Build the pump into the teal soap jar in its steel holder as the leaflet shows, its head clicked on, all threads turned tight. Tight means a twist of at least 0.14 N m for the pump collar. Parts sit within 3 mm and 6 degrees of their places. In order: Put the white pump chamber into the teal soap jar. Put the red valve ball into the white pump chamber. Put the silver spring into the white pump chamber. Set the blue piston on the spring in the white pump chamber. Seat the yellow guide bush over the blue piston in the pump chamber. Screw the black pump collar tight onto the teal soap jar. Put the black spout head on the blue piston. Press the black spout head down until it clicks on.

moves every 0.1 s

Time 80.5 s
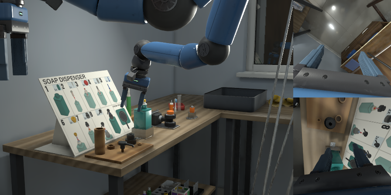C509 R480565581477597510403476508056e548507516 L432518413500600500502500400094e507485398

R493519483504452487500
R492519483503452488500
R493519483502453489500
R493517484500455490500
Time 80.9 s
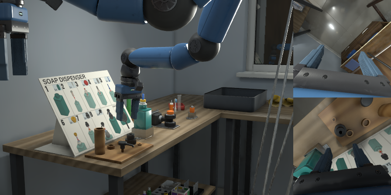C509 R477575572493600502426497433056e541504518 L432518413500600500502500400094e507485398

R495513488499464492500
R497509492499476495500
R499505496500488497500
R500501499500496499500
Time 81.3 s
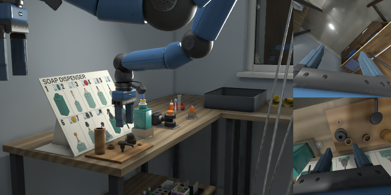C509 R475579569500600500451500413056e536502520 L432518413500600500502500400094e507485398

hold
R500499500
hold
hold
R504509497500500500487
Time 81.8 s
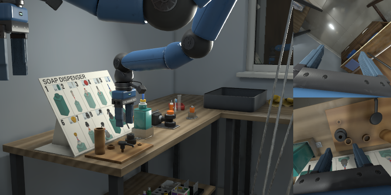C509 R475579569500600500451500413056e535502520 L432518413500600500502500400094e507485398

R509519495
R510521494
R509519494
R508515495
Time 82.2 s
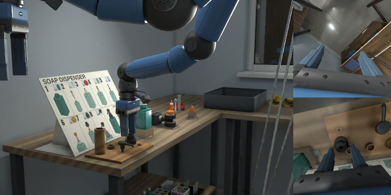C509 R480588567500600500451500413043e537503519 L432518413500600500502500400094e507485398

R506510497
R503505499
hold
R500500500
hold
R500500500500500500480
